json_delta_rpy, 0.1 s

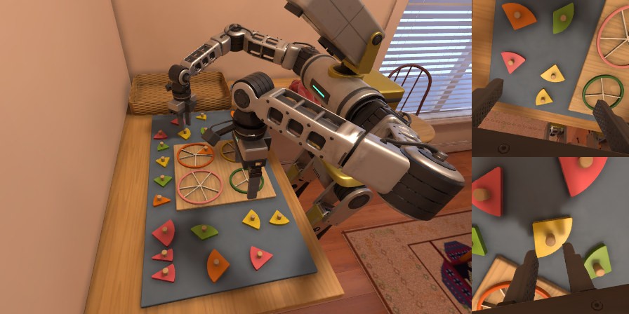R 517 -241 908, 0 1 -100, -70 -72 0, 31. L 400 238 1077, 0 0 -100, 0 -100 0, 110. Base. Camera 531 640 1497, -19 -73 -66, -97 22 4

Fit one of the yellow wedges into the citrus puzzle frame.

{"right": {"position": {"x": 0.2, "y": 0.1, "z": -0.6}}}
